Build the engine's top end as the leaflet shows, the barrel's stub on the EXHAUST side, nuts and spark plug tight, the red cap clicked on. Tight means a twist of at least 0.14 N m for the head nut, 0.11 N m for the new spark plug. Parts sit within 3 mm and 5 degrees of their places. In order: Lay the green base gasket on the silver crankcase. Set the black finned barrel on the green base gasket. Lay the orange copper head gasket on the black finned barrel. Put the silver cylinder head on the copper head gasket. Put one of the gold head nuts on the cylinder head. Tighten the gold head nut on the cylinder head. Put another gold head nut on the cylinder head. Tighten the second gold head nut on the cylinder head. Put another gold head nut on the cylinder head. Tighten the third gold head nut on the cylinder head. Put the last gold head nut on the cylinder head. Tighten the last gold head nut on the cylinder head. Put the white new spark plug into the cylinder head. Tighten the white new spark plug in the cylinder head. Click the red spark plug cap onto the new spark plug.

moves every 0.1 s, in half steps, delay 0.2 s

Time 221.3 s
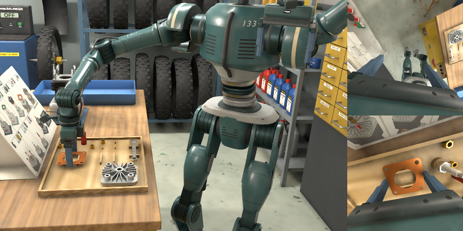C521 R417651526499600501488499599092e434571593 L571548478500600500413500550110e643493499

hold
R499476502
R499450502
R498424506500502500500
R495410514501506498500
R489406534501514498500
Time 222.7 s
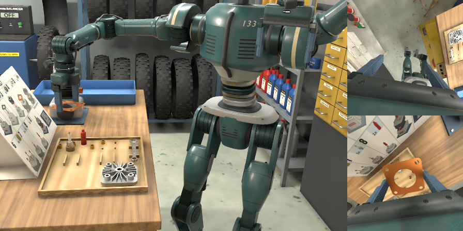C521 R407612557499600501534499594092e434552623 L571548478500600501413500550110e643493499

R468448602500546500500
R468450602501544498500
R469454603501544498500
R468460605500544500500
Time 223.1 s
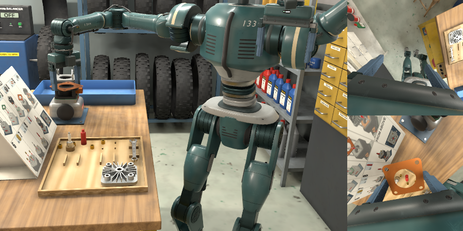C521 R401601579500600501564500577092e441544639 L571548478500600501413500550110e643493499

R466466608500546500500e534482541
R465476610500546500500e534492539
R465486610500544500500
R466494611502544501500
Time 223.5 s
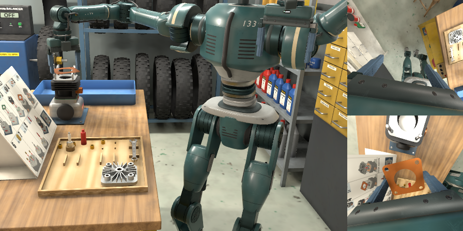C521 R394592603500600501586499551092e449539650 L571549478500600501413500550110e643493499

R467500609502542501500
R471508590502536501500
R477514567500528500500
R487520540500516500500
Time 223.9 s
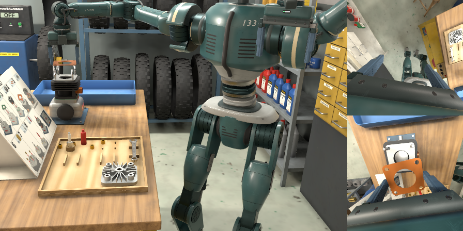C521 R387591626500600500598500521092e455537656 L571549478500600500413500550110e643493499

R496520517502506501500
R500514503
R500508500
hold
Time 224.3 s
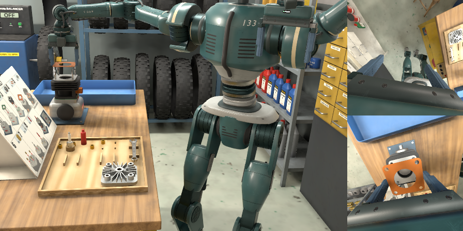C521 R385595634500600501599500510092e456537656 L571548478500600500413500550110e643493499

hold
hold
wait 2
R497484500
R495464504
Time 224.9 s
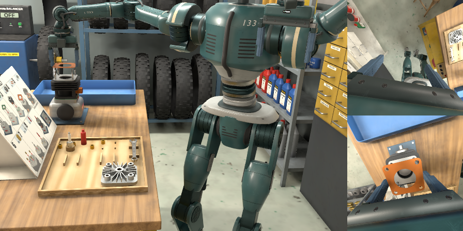C521 R385596634500600501599500511092e456537656 L571548478500600500413500550110e643493499

R494452505
R494448505
R492452504e489504492
R493458503
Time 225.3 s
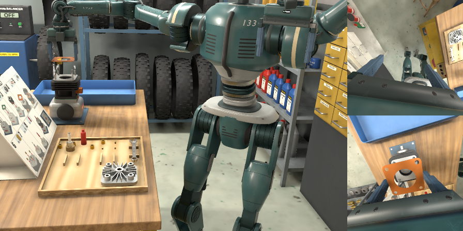C521 R384588635500600501599500511092e455536656 L571548478500600500413500550110e643493499

R496470502
R498480503
R499488502
hold
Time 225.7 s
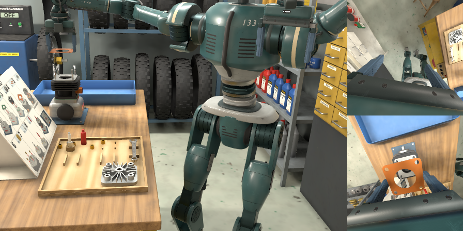C521 R383580635500600501599500511092e454536655 L571548478500600500413500550110e643492499

R500498500
hold
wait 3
R502524497501500498500
R507548493
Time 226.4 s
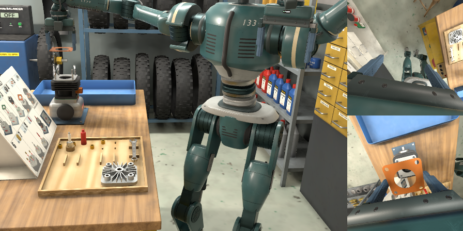C521 R383579635500600501599500511092e454536654 L571548478500600500413500550110e643492499

R509564491
R509564491
R506552495502498501500
R504534498
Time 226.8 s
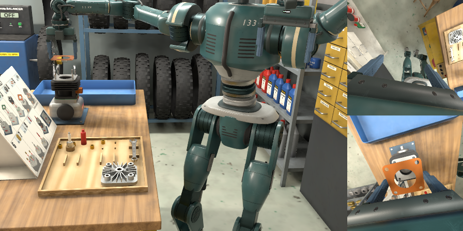C521 R384588634501600502599499511092e455536655 L571548478500600500413500550110e643492499

R502518501500500500500
R500508500
R500504500
hold
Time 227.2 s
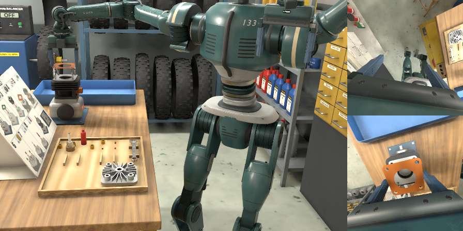C521 R385597634500600502599499511092e455537656 L571548478500600500413500550110e643492499

hold
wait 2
R497482500
R495462504e498504499
R494450505
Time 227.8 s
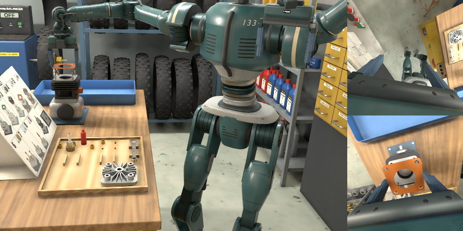C521 R385597634501600502599499511092e455537656 L571548478500600500413500550110e643492499

R494448505
R494450505
R494456505
R495470504
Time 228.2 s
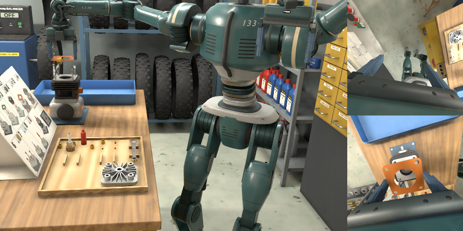C521 R383587634501600502599499511092e455537655 L571548478500600500413500550110e643493499

R498480503
R499488502
R500494500
R500498500
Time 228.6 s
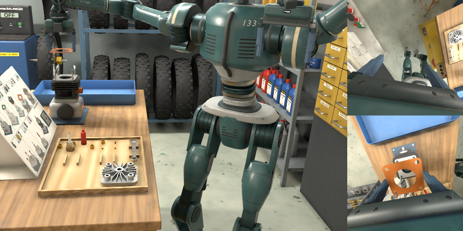C521 R382580635501600502599499511092e453536654 L571548478500600500413500550110e643493499

hold
hold
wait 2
R503522495
R509548491
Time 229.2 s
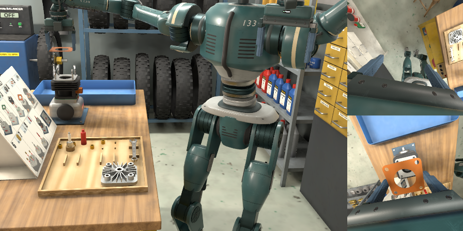C521 R382579635501600502599499511092e453536654 L571548478500600500413500550110e643493499

R511562491
R510564492
R506550495e504510505
R504532498
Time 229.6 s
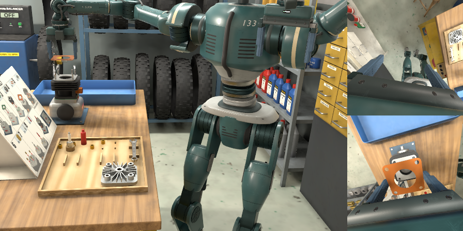C521 R384590634501600502599499511092e455536655 L571548478500600500413500550110e643493499

R501518498
R500510500
hold
R500500500
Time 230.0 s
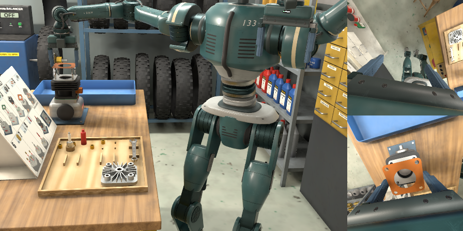C521 R385597633501600502599499511092e455537656 L571548478500600500413500550110e643493499

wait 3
R500506500
R500514500
R500520500500502500500
R500526500
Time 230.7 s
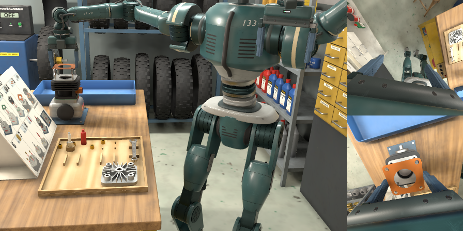C521 R385598633500600502599499511092e455538656 L571548478500600500413500550110e643493499

R501532498
R501536498
R500530500
R499520502
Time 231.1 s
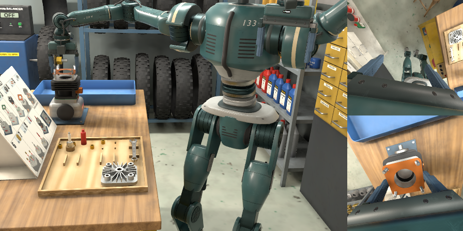C521 R385604633501600502599499510092e455538656 L571548478500600500413500550110e643493499

R502510501
R502504501
R500502500
R500502500500500500509
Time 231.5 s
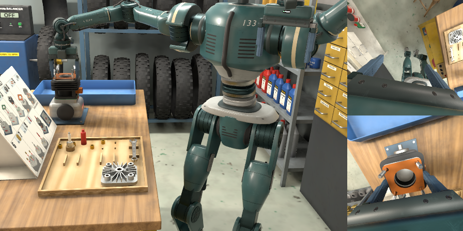C521 R385608633500600502599499510092e454538655 L571548478500600500413500550110e643493499

hold
hold
hold
hold
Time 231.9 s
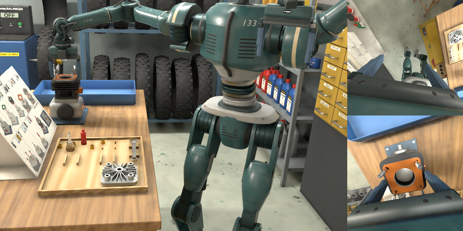C521 R385608633500600502599500510101e454538655 L571548478500600500413500550110e643493499

hold
R500478500
R500450500
R501422498e508494506
R506412487500498500497e508496506
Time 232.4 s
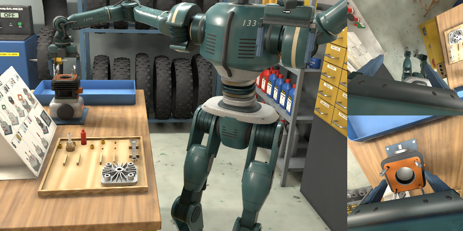C521 R385605633500600502599500510101e454538655 L571548478500600500413500550110e643493499

R527434455500492500500e508494506
R546466425501486498495e507494505
R558492404501484498500e502498501
R564510396498482499496e495504497
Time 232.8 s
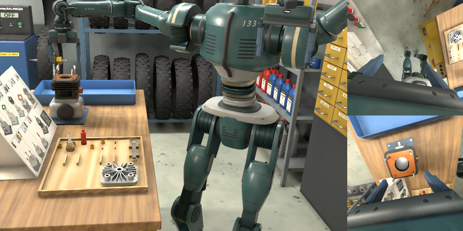C521 R389590627500600502599500514094e456537657 L571548478500600500413500550110e643493499

R564522396498482499500
R562528397498482499496
R562534397498482499500
R561540399498484499496
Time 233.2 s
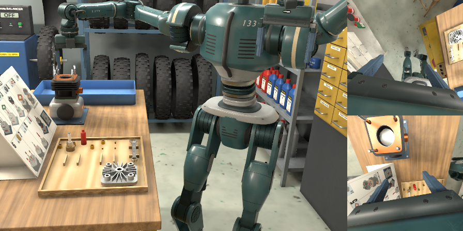C521 R402592605500600502596500527086e455537656 L571548478500600500413500550110e643493499

R559542402498484499500
R559544402498482499496
R559544402500482500500
R559546402500482500497
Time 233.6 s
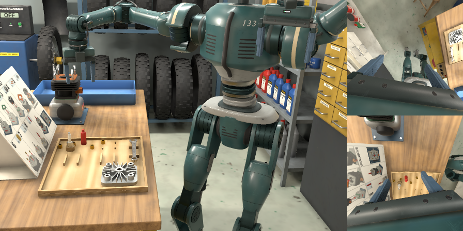C521 R414601582500600502592500539078e449539650 L571548478500600500413500550110e643493499

R557546401498482499500
R558546404498484499496
R558544404498484499500
R559546402500482500496e470542408
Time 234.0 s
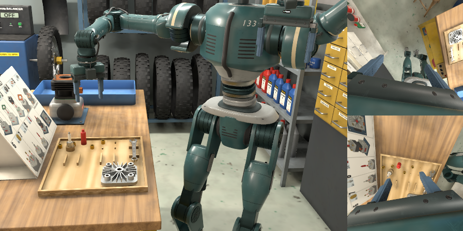C521 R427611561500600501586499551071e439546636 L571548478500600500413500550110e643493499

R559546402499482502500
R557544401497482500496
R558544404498482499500
R558544404498482499497
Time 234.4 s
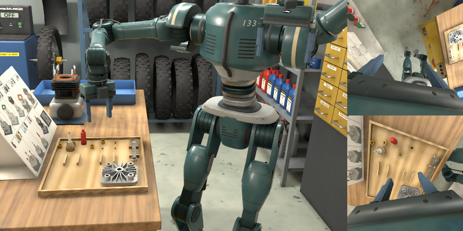C521 R440621539499600501578500562063e432556615 L571548478500600500413500550110e643493499

R558546404500484500500
R557544405499484502497
R550538418497486500500
R540530433498488499500
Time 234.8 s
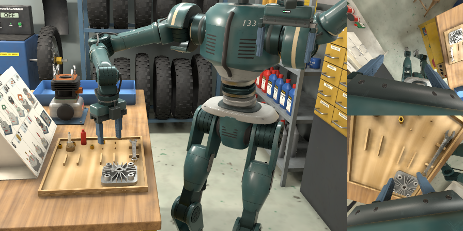C521 R452631518500600501570499572057e433566592 L571548478500600500413500550110e643493499

R528520454498492499500
R518512471499494502500
R508506486
R503504492
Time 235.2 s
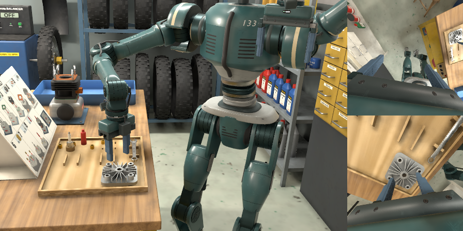C521 R459637505500600501564499577057e438572576 L571548478500600500413500550110e643493499

R501502496498500499500
hold
hold
hold
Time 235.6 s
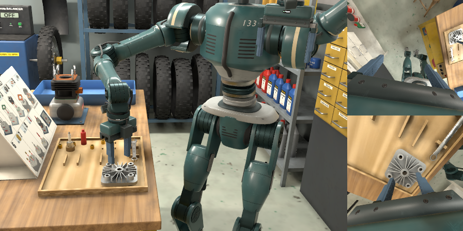C521 R460638503500600500563500578057e439573574 L571548478500600500413500550110e643493499

hold
R500516500
R500532500
R500540500
R500536500
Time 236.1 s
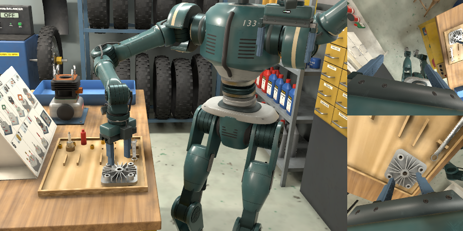C521 R460640503500600500563500578057e439573574 L571548478500600500413500550110e643493499

R500526500
R500516500
R500508500
R500506500
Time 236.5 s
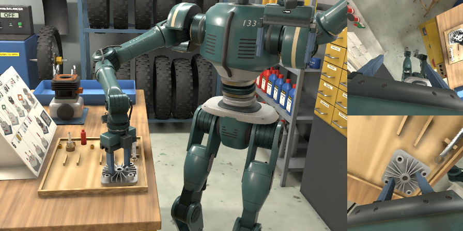C521 R460647503500600500563500578057e441576573 L571548478500600500413500550110e643493499

hold
R500506500501500498508
hold
R500508500500502500500
hold
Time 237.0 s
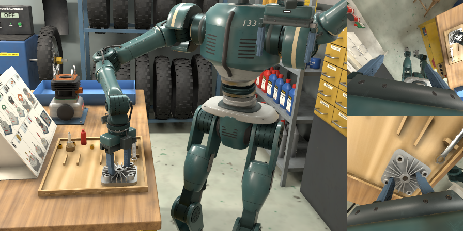C521 R460647503500600500563500578061e441576573 L571548478500600500413500550110e643493499

R500506503500500500500
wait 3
R499482502
R499456502
R496424502498502499500
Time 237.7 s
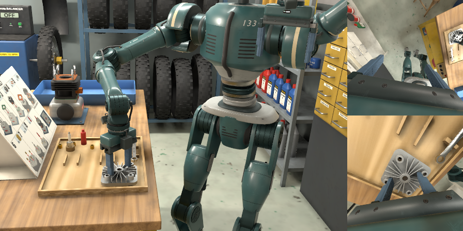C521 R460647503500600500563500578063e441576573 L571548478500600500413500550110e643493499

R492408514500504500500
R481408531500510500500e473454535
R471418548500518500500
R460434567500524500500
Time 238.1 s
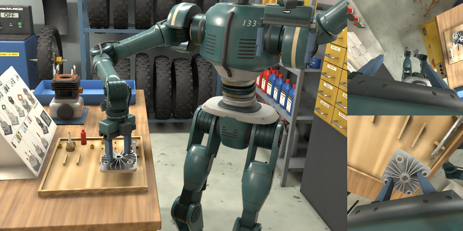C521 R460634505500600500564500577063e438571575 L571548478500600501413500550110e643493499

R454448580500528500500
R449456584502530501500
R449460584502530501500
R450460585500530500500
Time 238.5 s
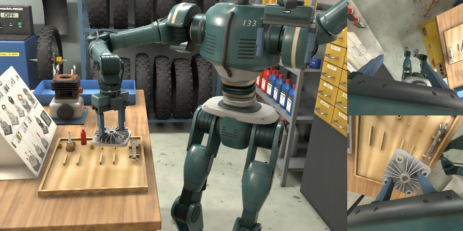C521 R453620516500600500574500567063e432563590 L571548478500600501413500550110e643493499

R449462586500530500500
R449460586500530500500
R450460585502530501500
R449460584502530501500
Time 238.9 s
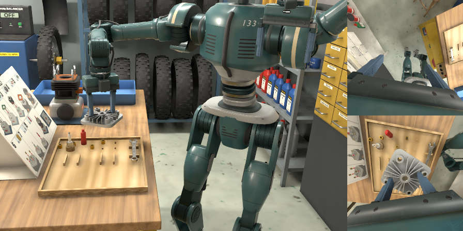C521 R441611537500600500589500546063e432556611 L571548478500600501413500550110e643493499

R449462584501530498500
R449460584500530500500
R450460585502530501500
R450460585502530501500
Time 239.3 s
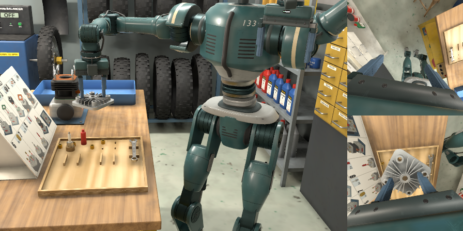C521 R430602556500600500597500524063e436548630 L571548478500600501413500550110e643493499

R450460585500530500500
R447462585500530500500e536484550
R447464585502530501500e535490544
R449468586502530501500e532490537
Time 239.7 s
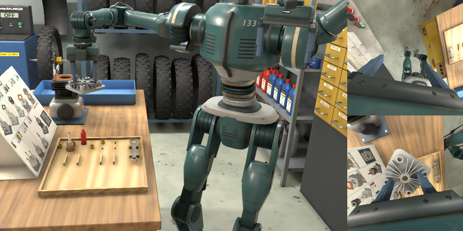C521 R419594574500600500600500502063e445542644 L571548478500600501413500550110e643493499

R448472588502530501500
R446478587500530500500
R447482590500530500500
R447486590502530501500
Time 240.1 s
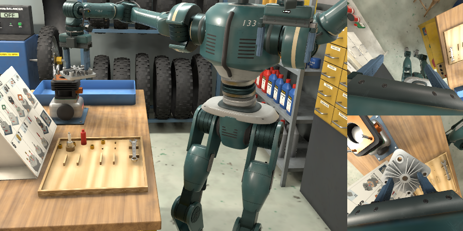C521 R408587594500600501598501479063e452539653 L571548478500600500413500550110e643493499

R446490591502530501500
R446492591500530500500e505504506
R447494590502530501500
R453498577502526501500
